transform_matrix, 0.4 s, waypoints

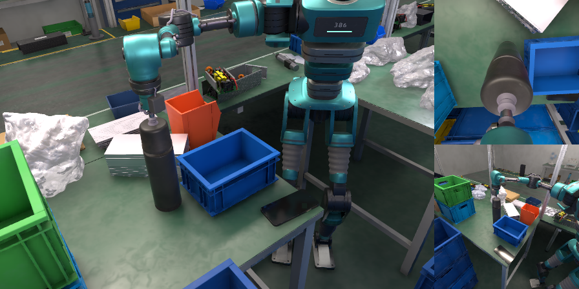R 472 -450 1018, 1 -1 -100, -81 58 -1, 0. Camera 1118 -160 1447, -80 -17 -58, -17 98 -5
matrix: -0.581 -0.814 0.011 0.472 -0.814 0.581 -0.006 -0.450 -0.002 -0.013 -1.000 1.018; gripper: 0.000

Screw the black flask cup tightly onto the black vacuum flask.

matrix: -0.996 -0.093 0.001 0.472 -0.093 0.996 0.002 -0.450 -0.001 0.002 -1.000 1.000
